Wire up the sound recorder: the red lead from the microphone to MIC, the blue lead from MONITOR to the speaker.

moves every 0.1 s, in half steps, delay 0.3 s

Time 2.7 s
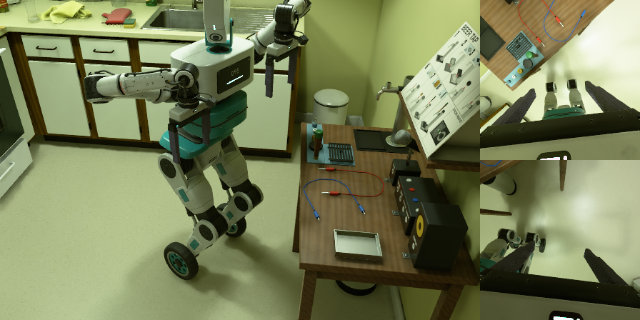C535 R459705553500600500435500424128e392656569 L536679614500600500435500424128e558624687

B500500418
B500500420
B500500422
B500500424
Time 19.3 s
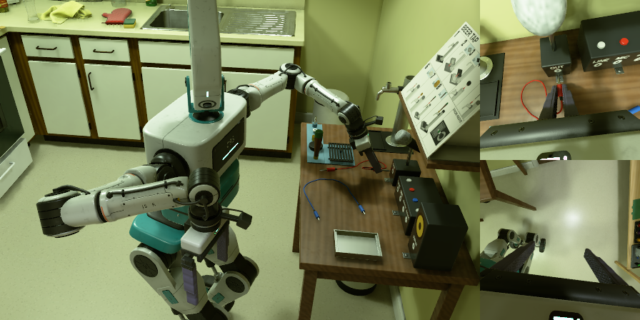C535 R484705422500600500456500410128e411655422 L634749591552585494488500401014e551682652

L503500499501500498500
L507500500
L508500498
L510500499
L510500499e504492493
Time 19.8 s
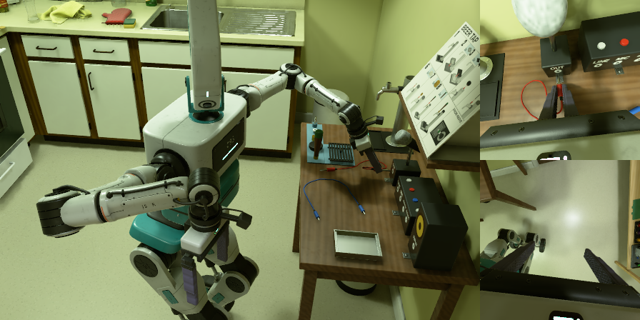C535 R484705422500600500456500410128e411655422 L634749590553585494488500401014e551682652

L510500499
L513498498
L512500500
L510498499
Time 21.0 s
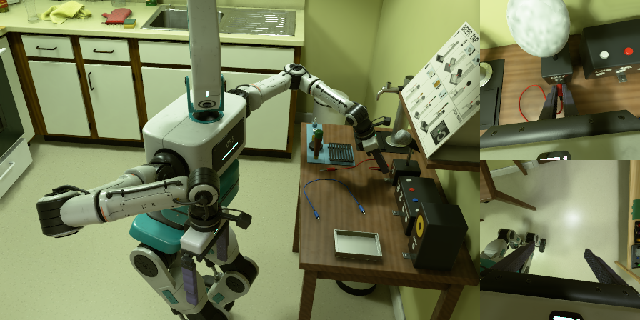C535 R484705422500600500456500410128e411655422 L640749590553585494489501401014e555681648

L522498499
L524498498
L524498498
L522498499
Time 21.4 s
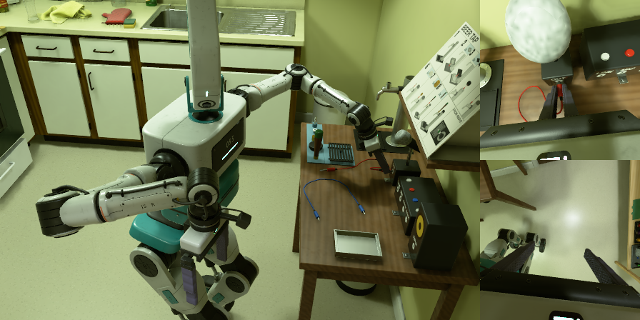C535 R483705422500600500456500410128e411655422 L641749589551586495489501401014e556681647

L519498499
L519496499
hold
hold
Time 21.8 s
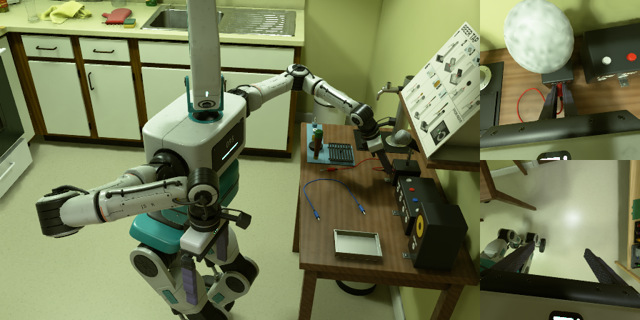C535 R483705422500600500456500410128e411655422 L644749589551586495489501401014e557681646

L512498500
L504498500
L497498501
L495498501
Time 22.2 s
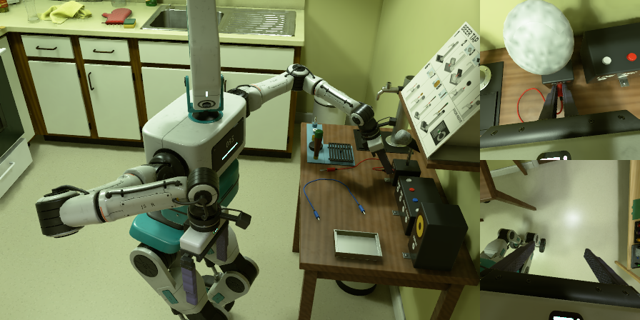C535 R483705422500600500456500410128e411655422 L644749589551586495489501401014e557681645

hold
hold
L500498500500500500500
hold
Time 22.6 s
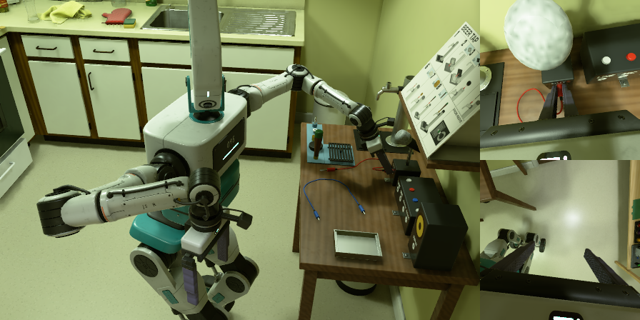C535 R484705422500600500456500410128e411655422 L644749589553584494489501401014e556681647

hold
hold
L500500500
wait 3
L500500500500500500519
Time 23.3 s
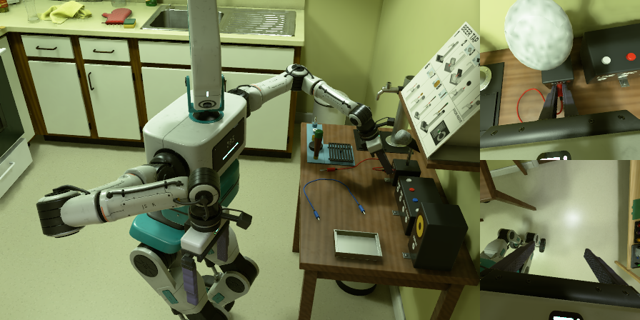C535 R484705422500600500456500410128e411655422 L644749589553585494489501401014e556681647

hold
hold
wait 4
L490490501
L477476503
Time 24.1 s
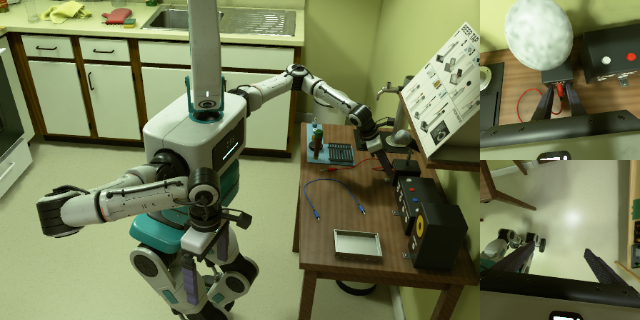C535 R484705422500600500456500410128e411655422 L644749589553584494489501401033e556681647

L470466504500510504500
L468466503502524513500
L473474503503536518500
L477486503507546520500
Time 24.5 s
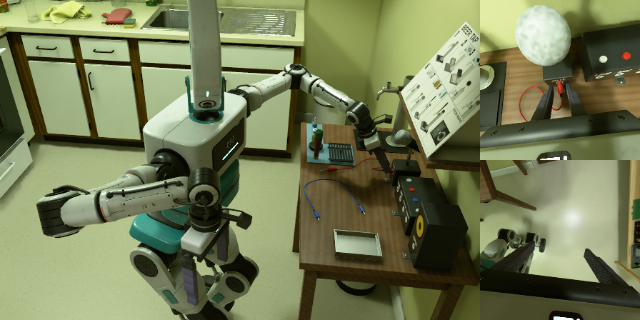C535 R484705422500600500456500410128e411655422 L641747590553584494489501401033e555681648

L480492502509554521500
L480494502510556522500
L478496501512556519500
L476498502514558515500
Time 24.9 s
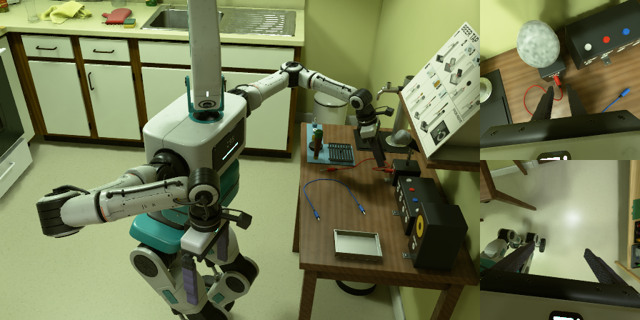C535 R484705422500600500456500410128e411655422 L635741590538591484459501409033e552680651

L475500504515560511500
L474500506512560507500e509488489
L469500505510560506500
L466498506507560504500
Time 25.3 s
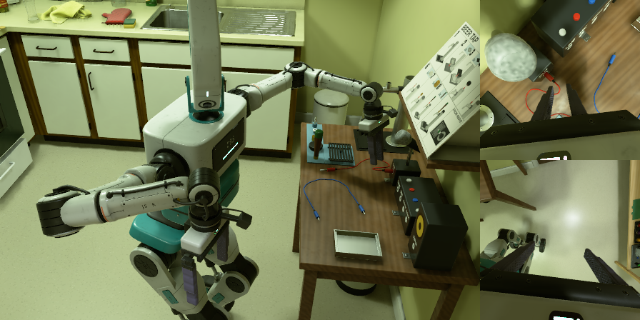C535 R484705422500600500456500410128e411655422 L630740591517597480424500435033e556679647

L465502508505560503500
L464500509504560500500
L463500508503560499500
L462502510500562500500
